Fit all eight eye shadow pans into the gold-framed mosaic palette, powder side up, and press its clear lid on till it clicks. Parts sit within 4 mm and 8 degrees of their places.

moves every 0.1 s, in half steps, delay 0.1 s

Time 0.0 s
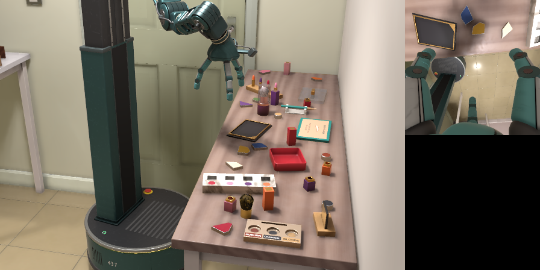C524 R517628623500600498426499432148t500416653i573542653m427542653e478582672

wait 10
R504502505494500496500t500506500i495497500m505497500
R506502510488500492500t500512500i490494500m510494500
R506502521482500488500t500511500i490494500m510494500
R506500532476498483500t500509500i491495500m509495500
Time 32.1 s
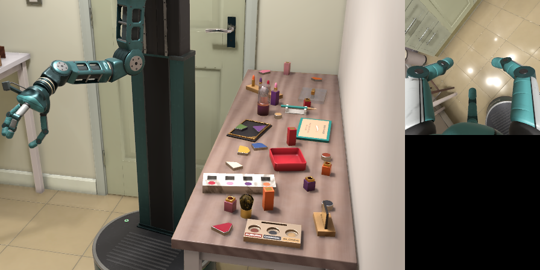C524 R364653586458576450497553584084t500450653i544525653m457525652e437621673

R500504494 B524500539
B532501551
B539502562
R503502497 B544503572
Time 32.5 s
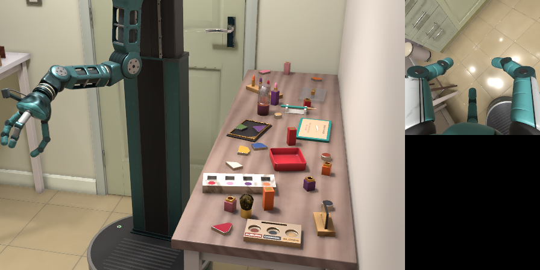C524 R372653567464576446488553584084t500450653i544525653m457525652e435621663

B548503577
B551504581
B553505585
R501500497 B554505586
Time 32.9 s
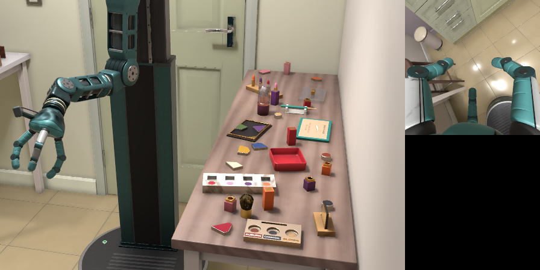C524 R395653533476576440470553579084t500450653i544525653m457525652e436621642

B555505583
B554505580
B551505576
B547505569
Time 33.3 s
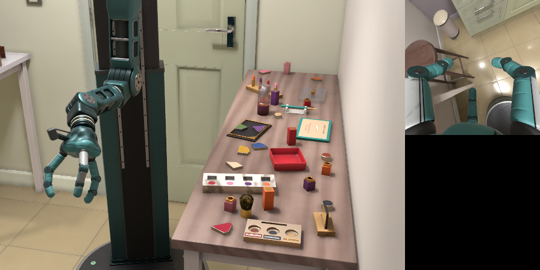C524 R429653502491576436452553570084t500450653i544525653m457525652e442621618

B542504560
B536504550
B529503540
R497498503 B522502529
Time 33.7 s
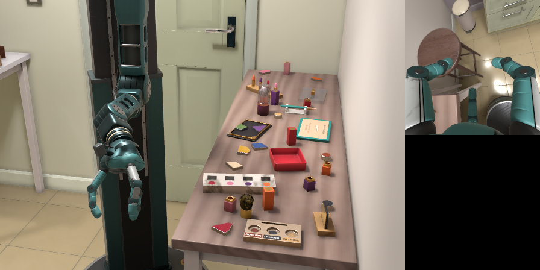C524 R459653485503576436440553560084t500450653i544525653m457525652e451621601

B515502517
B507502508
R497498503
hold
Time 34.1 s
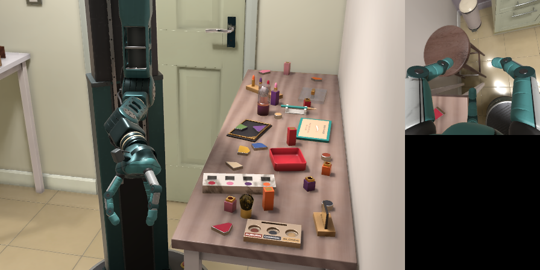C524 R466653481506576436437553557084t500450653i544525653m457525652e454621594

hold
R500500500
hold
hold
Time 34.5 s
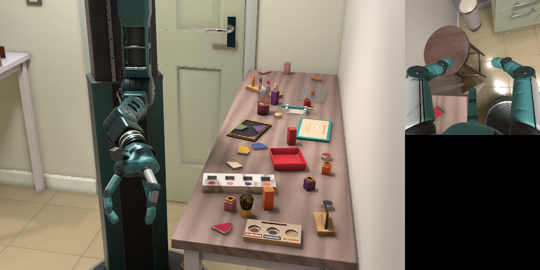C524 R466653481506576436438553557084t500450653i544525653m457525652e454621594

hold
hold
R510502509494498502500 B500500500
R526508518486494503500
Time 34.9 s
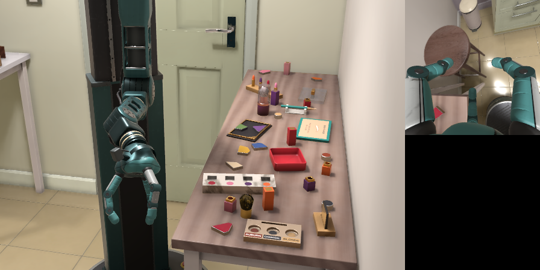C524 R466653481506576435437553557084t500450653i544525653m457525652e454621594

R548514530485488506500
R565516539488482507500
R579514548502476510500
R587516552517474511500
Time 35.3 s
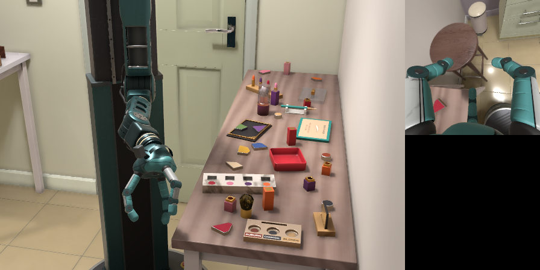C524 R478656488510570430429555545084t500450653i544525653m457525652e455621602

R578514547530476512500
R566512536539480511500
R554510528541484512500
R546510523541486512500
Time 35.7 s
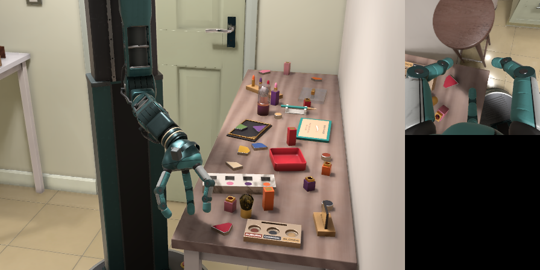C524 R495659499513587453417535543084t500450653i544525653m457525652e456621597

R540508519541488512500
R535508518541488512500
R532508515537490513500
R526508511535492512500
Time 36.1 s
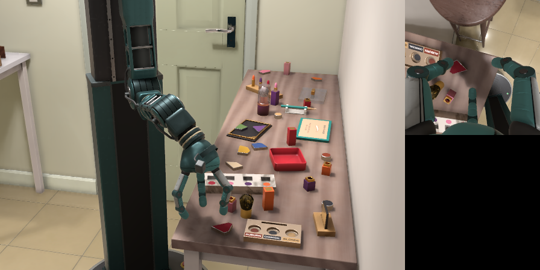C524 R502661503508597478411517543084t500450653i544525653m457525652e460619587

R521506509528494511500
R516506507523494508500
R511508506515496505500
R506506504507498502500
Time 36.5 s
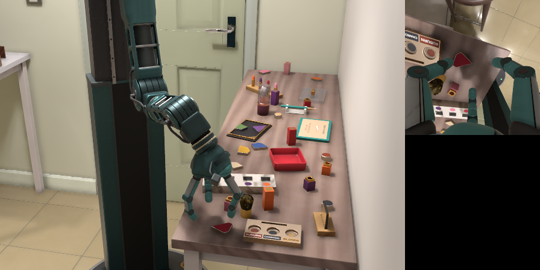C524 R506663506501600498409502541084t500450653i544525653m457525652e465616575

R503504501
R502502499500500500500
hold
R500500500
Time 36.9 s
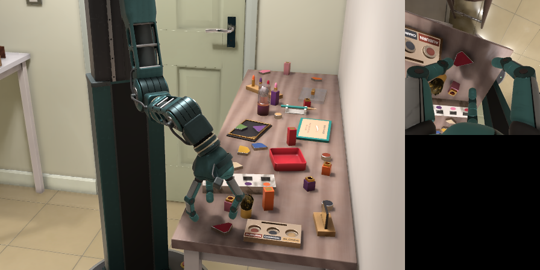C524 R507664506500600500409500541084t500450653i544525653m457525652e466616574

R500502500
R506514500
R513528499
R509534501
R503534501
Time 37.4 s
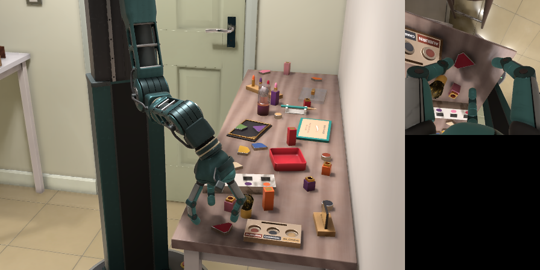C524 R508667506500600500409500541084t500450653i544525653m457525652e466616574

R500528500
R500518500
R500510500
R500506500
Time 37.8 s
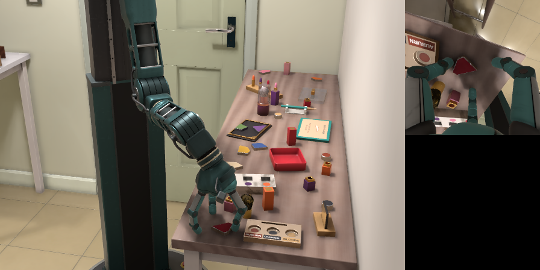C524 R509673506500600500409500541084t500450653i544525653m457525652e466616574

hold
hold
R500500500
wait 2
R496500501
R494500502
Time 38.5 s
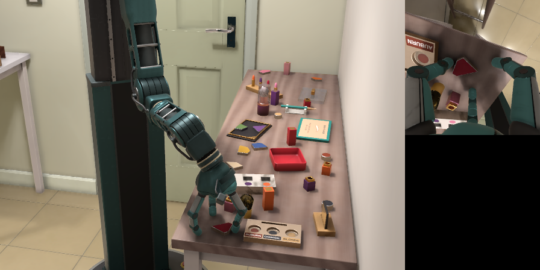C524 R509674506500600499409500541084t500450653i544525653m457525652e466616574

R491500504
R487500505
R484500508
R482500509
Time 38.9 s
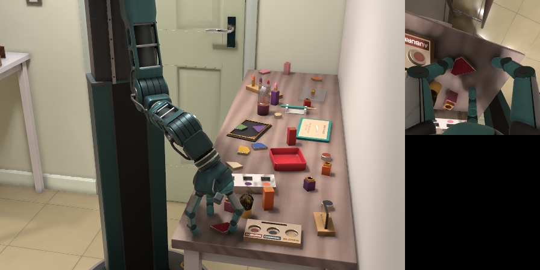C524 R507674507500600499409500541084t500450653i544525653m457525652e465616575

R481500507
R485500506
R491500504
R493500503
